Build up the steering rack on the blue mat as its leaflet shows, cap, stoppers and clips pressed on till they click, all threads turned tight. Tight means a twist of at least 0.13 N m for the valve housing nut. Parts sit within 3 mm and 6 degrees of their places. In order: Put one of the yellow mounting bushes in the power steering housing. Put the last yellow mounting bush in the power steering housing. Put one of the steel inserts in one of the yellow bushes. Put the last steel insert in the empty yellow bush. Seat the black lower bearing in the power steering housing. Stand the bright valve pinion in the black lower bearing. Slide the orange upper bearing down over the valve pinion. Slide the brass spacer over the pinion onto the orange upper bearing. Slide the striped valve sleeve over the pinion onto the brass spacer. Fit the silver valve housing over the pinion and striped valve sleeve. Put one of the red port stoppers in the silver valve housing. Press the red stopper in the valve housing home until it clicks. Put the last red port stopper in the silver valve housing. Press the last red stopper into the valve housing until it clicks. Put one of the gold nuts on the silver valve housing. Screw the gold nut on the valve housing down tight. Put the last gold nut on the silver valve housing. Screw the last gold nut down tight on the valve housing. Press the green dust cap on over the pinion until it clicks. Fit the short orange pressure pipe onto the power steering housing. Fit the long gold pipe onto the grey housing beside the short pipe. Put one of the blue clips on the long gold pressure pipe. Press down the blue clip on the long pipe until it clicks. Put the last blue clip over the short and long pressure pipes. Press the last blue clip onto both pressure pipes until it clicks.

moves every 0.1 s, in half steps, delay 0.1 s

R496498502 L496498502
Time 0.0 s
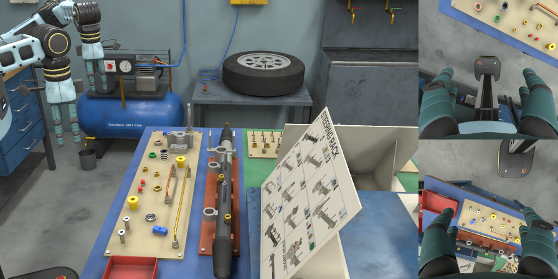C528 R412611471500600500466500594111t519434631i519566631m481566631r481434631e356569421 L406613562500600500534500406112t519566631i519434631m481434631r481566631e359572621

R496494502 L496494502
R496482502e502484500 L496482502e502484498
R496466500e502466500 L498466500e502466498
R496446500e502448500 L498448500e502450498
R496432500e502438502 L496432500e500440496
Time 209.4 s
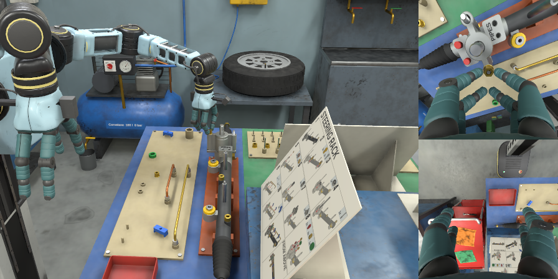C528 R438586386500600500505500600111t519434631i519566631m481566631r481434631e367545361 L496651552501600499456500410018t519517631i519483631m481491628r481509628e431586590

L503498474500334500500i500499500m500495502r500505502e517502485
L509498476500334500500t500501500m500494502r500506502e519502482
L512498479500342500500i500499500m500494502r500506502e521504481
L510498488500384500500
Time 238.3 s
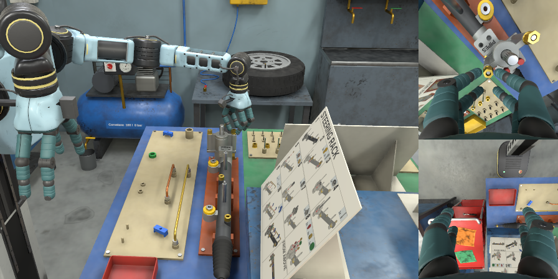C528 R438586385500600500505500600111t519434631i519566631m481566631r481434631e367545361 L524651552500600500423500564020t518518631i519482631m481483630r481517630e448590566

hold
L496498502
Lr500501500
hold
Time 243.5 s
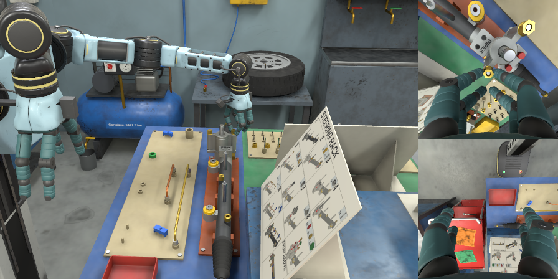C528 R439586386500600500505500600111t519434631i519566631m481566631r481434631e367544361 L525652551500600499450500587013t518515631i519485631m481491630r481508630e449590564

L499498476500658500500m500517490
L492498475500660500500
L488496477498660499500r500483491
L483496479500662500500
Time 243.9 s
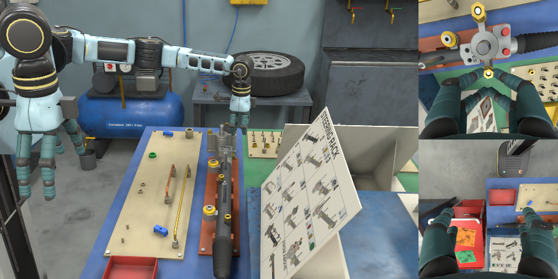C528 R439586385500600500505500600111t519434631i519566631m481566631r481434631e367545361 L526652547499600500532501595009t518513630i519488630m481494628r481504628e450590562

L481498482500654500500
L483498489500614500500
hold
hold
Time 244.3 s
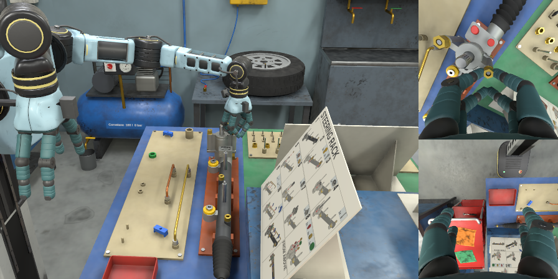C528 R438586385500600500505500600111t519434631i519566631m481566631r481434631e367545361 L523652545499600500588500548009t518513630i519487630m481494628r481504628e450590564

hold
hold
hold
L497496500500492500500t500488495i500519491m500512493r500487493
L499494502500480500500t500496499i500507498m500504498r500496498
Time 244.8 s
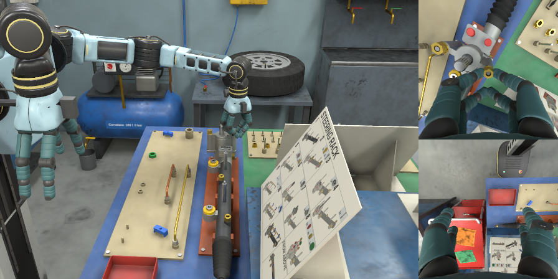C528 R438586385500600500505500600111t519434631i519566631m481566631r481434631e367544361 L523652544499600500591501541009t518513630i519487630m481494628r481504628e449590564

L503494505500448500500t500501500i500499500m500499500r500501500
L508496509500414500500t500503500i500497500m500497500r500503500
L510496513501382498500t500503499i500497499m500497500r500504500
L509498518501360498500
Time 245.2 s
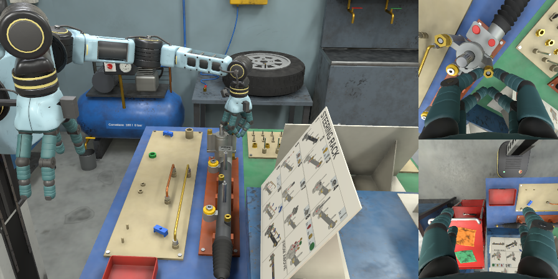C528 R439586386500600500505500600111t519434631i519566631m481566631r481434631e367545361 L524652545499600500580501560014t518515631i519485631m481492629r481506629e450590563

L507498523501348498500t500501500
L504500527500342500500
L499500527500340500500i500499500m500496501r500506501
L492500527500340500500i500499501m500494502r500507502
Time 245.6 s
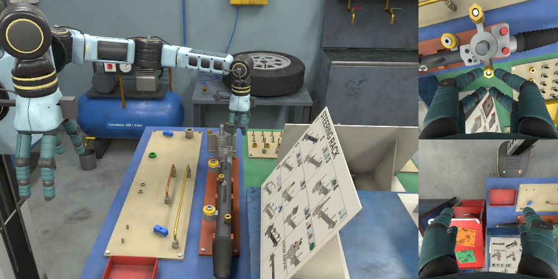C528 R438586385500600500505500600111t519434631i519566631m481566631r481434631e367545361 L526651548500600500515500599018t518517630i519483630m481490628r481509628e450590562

L486498524500340500500t500501501m500494502r500508502
L482498522500346500500i500499501m500495502
L485498516500386500500
Lm500498501r500502501
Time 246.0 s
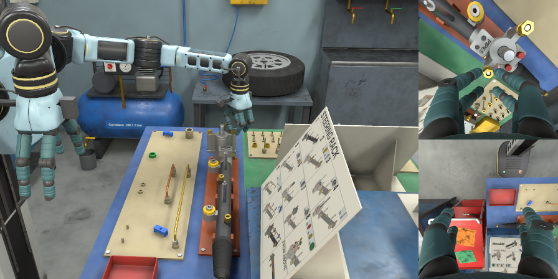C528 R438586385500600500505500600111t519434631i519566631m481566631r481434631e367545361 L525651552500600500435500576020t518518631i519482631m481484630r481516630e449590565

hold
Lm500499500
hold
hold
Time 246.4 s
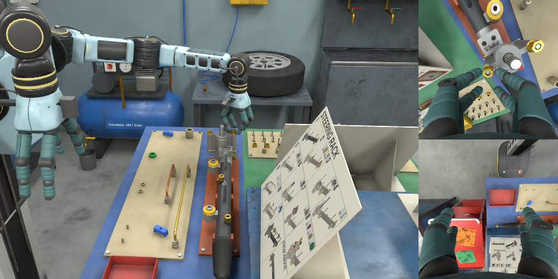C528 R438586386500600500505500600111t519434631i519566631m481566631r481434631e367544361 L524651553500600500416500554021t518519631i519482631m481482631r481518631e448591566

L497500500t500494500i500506500m500505500r500495500
L498500499500502497500
L498502499500510497500t500494500r500495500
L500500497501524498500t500499500i500501500m500505500r500495500
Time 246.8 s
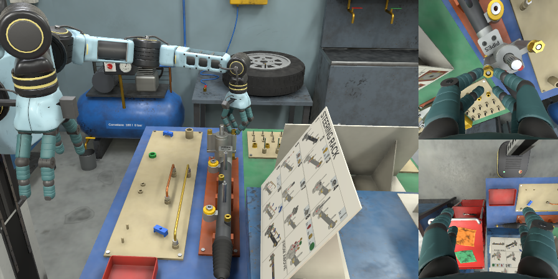C528 R438586385500600500505500600111t519434631i519566631m481566631r481434631e367545361 L524652553500600500416500555013t518514632i519485632m481486631r481515631e448591567

L504500495500552500500t500493497i500510496m500508497r500492497
L508500491500582500500t500487494i500519491m500516492r500483492
L510500485500614500500t500483491i500527485m500522487r500478487
L508498478500638500500i500526486m500517490r500482490
